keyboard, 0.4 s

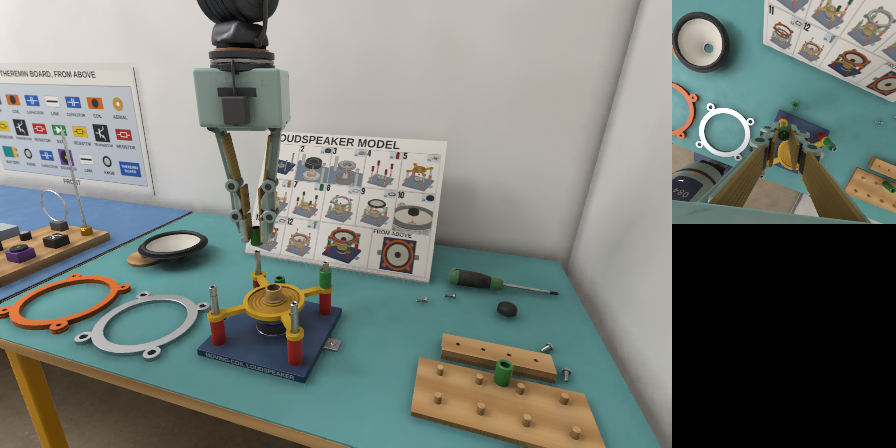R -129 222 564, 1 100 0, 100 -1 -4, 19. Camera 375, 1 36 93, 100 -2 0

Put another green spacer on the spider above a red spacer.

> f1 x6
